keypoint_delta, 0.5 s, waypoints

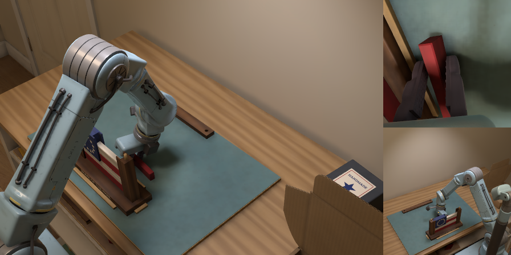R -201 997 1000, -35 93 8, 77 24 59, 22. Camera 1026, -4 67 74, 100 6 0

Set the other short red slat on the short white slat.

R499499499517505514482494487
